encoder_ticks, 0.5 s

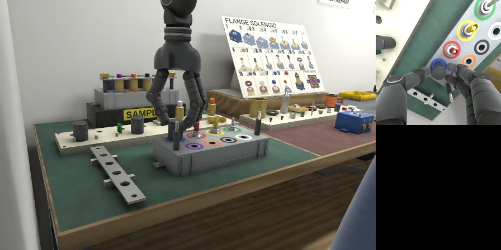R joints 128 8 -122 118 -50 22 -16, 593 83 99, -1 0 -100, -84 -55 0, 34, tips 0 -29 176, 15 28 178, -15 28 178. Torso joints 605. Base. Camera 55 386 268, 81 -51 -28, -52 -85 4
3505,2136,662,3393,1475,2300,1871,34,0,-29,176,15,28,178,-15,28,178,605,0,0,2048

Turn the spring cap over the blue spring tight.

3502,2139,666,3393,1470,2300,1901,25,0,-27,176,15,21,178,-15,20,178,605,0,0,2048
